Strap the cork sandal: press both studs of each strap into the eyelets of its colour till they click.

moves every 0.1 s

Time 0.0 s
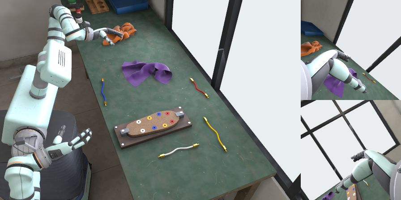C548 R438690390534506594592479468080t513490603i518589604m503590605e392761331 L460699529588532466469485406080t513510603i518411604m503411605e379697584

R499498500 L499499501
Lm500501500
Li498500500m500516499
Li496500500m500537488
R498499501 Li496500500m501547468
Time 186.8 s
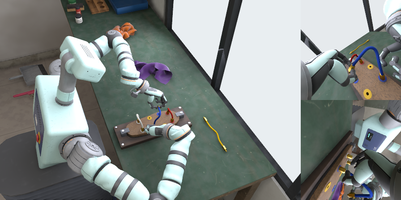C548 R504752441493556582400501491012t515522590i514557592m505536562e502734343 L510747462518592465402512482003t514473590i515452592m506462552e453709543

R500486490
R499492494
R499496498
hold
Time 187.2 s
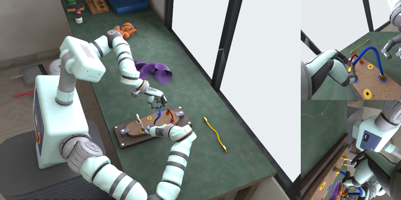C548 R504749438492556582400500491014t514521591i514559592m505536562e501731340 L510747462518592465402512482003t514473590i515452592m506462552e453709543

hold
hold
hold
L499500502498500500500
L499502503495500500500
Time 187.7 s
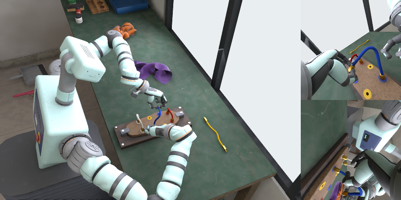C548 R504749438492556582400500491014t514521591i514559592m505536562e501731340 L510747462518592465402512482003t514473590i515452592m506462552e453710544

L500504505493500500500
L500506506491500500500
L500508506488500501500
L500508505487500501500
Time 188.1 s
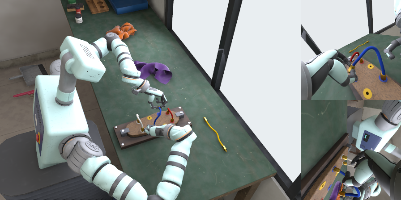C548 R504749438492556582400500491014t514521591i514559592m505536562e501731340 L510750464517586452402508480003t514473590i515452592m506462552e449717548

L499509503487500500500
L498509501487500500500
L498508500488500501500
L498507498489500501500
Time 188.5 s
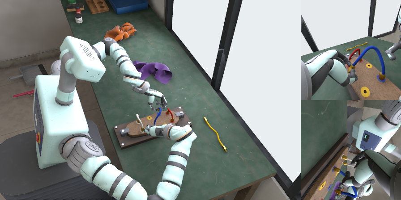C548 R504749438492556582400500491014t514521591i514559592m505536562e501731340 L510753464516577438402504479003t514473590i515452592m506462552e444728552

L498505498491500500500
L498503498494500500500
L499502499496500500500
L499501499497500500500
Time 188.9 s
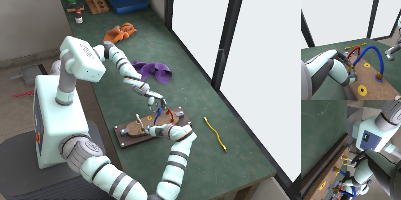C548 R504749438492556582400500491014t514521591i514559592m505536562e501731341 L510756463515569429402500479003t514473590i515452592m506462552e442733553

hold
hold
Lt502494498
hold
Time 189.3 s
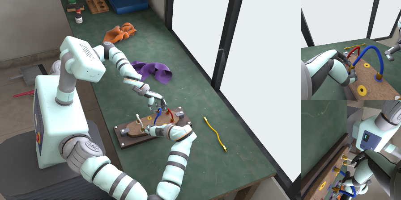C548 R504749438492556582400500491014t514521591i514559592m505536562e501731341 L510756462515568428402500479003t514473590i515452592m506462552e442734553

hold
L500501499
L501503497
L500503498
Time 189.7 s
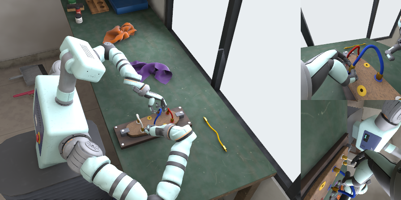C548 R504749438492556582400500491014t514521591i514559592m505536562e501731341 L510756462515568428402500479003t515473591i515452592m506462552e443735552

L499503499
L499503500
L499502501
L499502502498500499500t501492497
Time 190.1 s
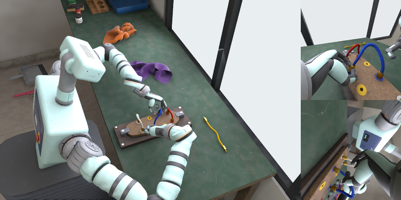C548 R504749438492556582400500491014t514521591i514559592m505536562e501731341 L510758462516568428402500479003t515473591i515452591m506462552e442736552

L499501504495500499500t501491496i502508495
L499501505493500499500t501490496i502509495
L499500505492500498500t501489495i502510494
L499500504492500498500t501487494i502511493
